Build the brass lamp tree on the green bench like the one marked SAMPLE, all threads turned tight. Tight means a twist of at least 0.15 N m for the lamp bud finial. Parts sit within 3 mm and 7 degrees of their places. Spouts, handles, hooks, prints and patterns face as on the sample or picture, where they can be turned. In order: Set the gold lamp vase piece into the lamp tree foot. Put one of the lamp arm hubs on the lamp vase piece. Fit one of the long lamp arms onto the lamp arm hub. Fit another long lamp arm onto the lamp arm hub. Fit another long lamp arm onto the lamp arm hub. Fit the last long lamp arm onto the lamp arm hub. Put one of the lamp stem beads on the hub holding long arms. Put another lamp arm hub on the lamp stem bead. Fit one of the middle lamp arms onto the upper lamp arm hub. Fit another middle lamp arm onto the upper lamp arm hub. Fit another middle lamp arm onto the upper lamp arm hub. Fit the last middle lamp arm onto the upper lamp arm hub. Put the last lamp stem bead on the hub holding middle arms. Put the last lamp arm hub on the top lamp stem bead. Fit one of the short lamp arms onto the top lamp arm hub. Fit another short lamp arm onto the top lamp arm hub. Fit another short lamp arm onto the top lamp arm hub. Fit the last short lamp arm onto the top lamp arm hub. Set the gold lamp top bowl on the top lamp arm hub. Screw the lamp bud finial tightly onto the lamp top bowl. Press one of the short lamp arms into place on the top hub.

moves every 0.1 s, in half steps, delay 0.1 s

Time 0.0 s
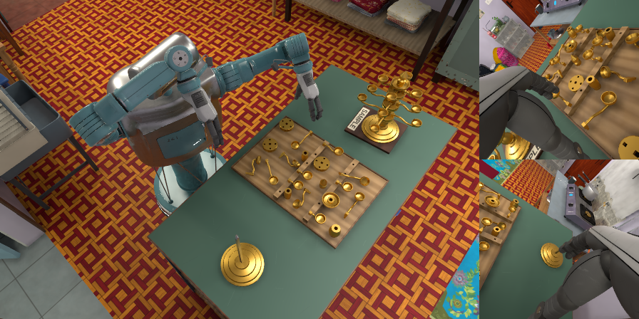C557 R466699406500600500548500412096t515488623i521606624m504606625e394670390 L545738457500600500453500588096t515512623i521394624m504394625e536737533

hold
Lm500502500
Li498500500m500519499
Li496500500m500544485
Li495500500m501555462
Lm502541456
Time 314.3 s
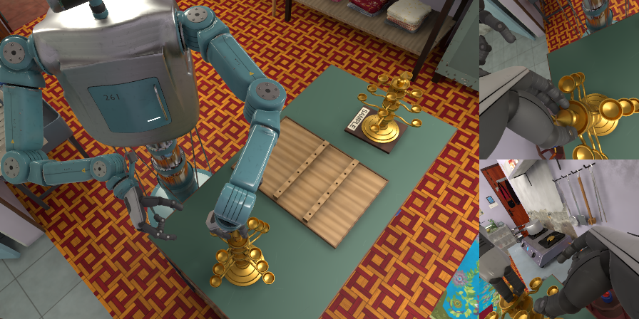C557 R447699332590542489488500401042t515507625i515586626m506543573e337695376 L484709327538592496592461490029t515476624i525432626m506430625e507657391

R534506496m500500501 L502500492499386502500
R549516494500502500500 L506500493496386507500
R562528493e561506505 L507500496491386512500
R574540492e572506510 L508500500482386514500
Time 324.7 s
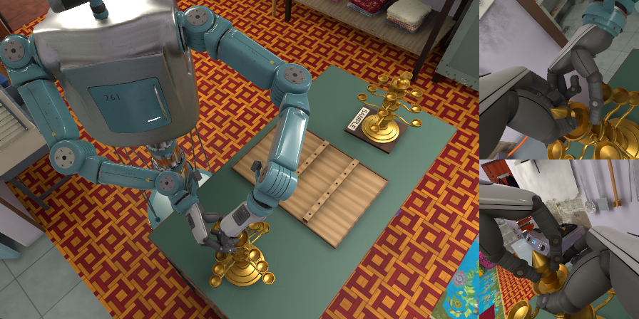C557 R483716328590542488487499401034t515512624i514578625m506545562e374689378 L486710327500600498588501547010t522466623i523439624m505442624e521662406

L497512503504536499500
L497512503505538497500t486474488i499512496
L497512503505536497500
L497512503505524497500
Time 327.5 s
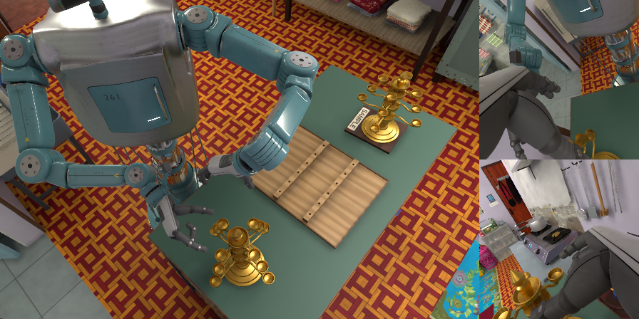C557 R465707330590542488487500401059t515496624i515597625m506543574e354688371 L480691357501600500597499477096t515512623i524395624m506394625e527656412

L500500500
hold
L500500500
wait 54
Li499499500m500507500
Li496500500m499527495
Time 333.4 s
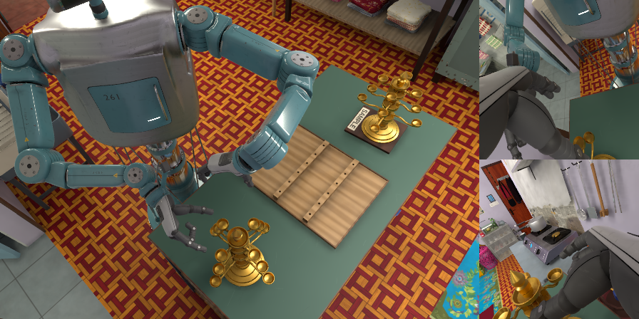C557 R465707330590542488487500401059t515496624i515597625m506543574e354688371 L480691357501600500597499477096t515512623i524395624m506394625e527656412

Li493500499m499551476
Li493499499m500552455
Li495499499m500532460
Lm501510476
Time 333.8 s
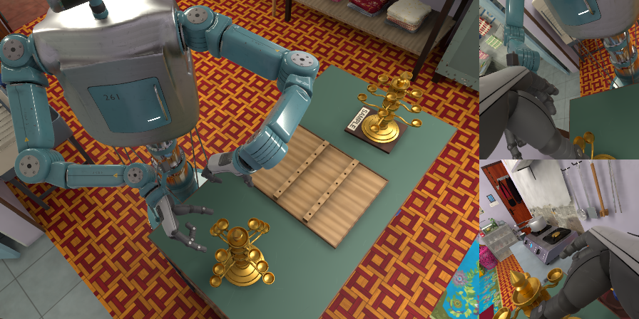C557 R465707330590542488487500401059t515496624i515597625m506543574e354688371 L480691357501600500597499477073t515512623i517397625m505451592e527656412

Lm501503490
Lm500501494
hold
hold
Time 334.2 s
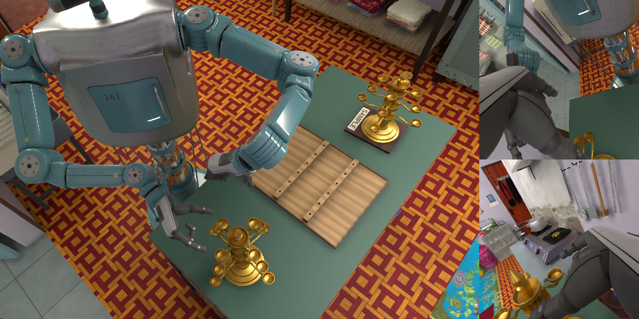C557 R465707330590542488487500401059t515496624i515597625m506543574e354688371 L480691357501600500597499477070t515512623i515397625m506456575e527656412

hold
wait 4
L498496491500488500500t500492502i500503501
L495494480500474500500t500487502i500508501
L491500471498458501500t500484501i500512500
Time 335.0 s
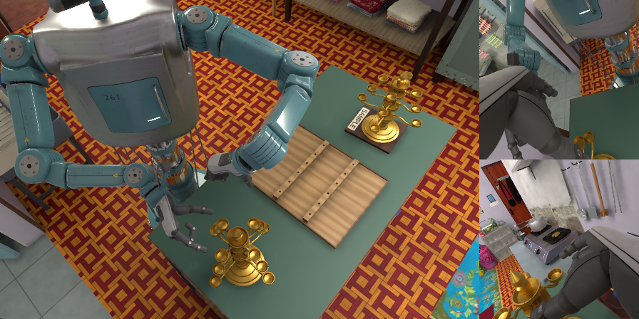C557 R465707330590542488487500401059t515496624i515597625m506543574e354688371 L480691356501600500599499483066t516509624i515399625m506456574e527656412

L488510468496446501500t500488500i500510500e512496518
L486520465496434499500t500490499i500509499
L488524466496426499500t500489500i500511500
L488528468496426501500t500493500i500510500
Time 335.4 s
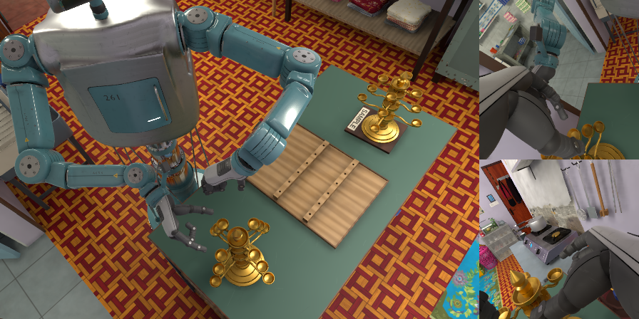C557 R465707330590542488487500401059t515496624i515597625m506543574e354688371 L477693349501600499597499524042t516492624i515413625m506456574e530656416

L489530470496432501500t500495500i500505500
L490530475496444499500t500501500i500501500
L491532477498456499500t500494499i500507499m500500499
L493540478498472499500t499500500i500501500m501500500
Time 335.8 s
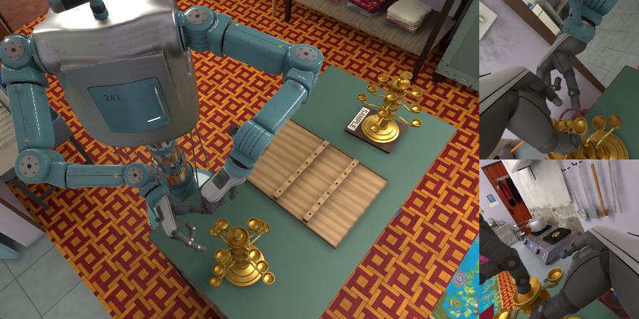C557 R465707330590542488487500401059t515496624i515597625m506543574e354688371 L475699343503600497576500564033t516487624i515420625m506456574e531657418

L493548480498486499500t500496500i500505500
L496546484t500501500i500498500m500500501e492512490
L498538491500500500500
L501532496t500501500
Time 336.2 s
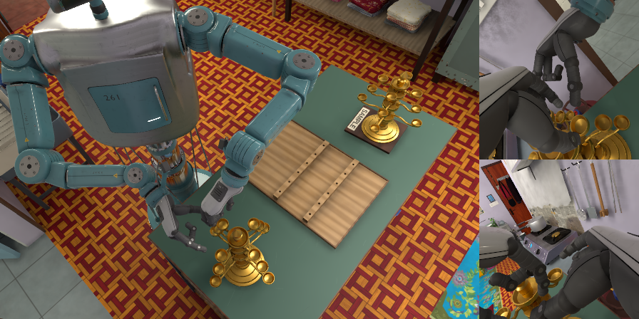C557 R465707330590542488487500401059t515496624i515597625m506543574e354688371 L474709339503600497570500572029t515484624i515424625m506456574e529660416

L500532500
L502528499
L502526499
L500524500
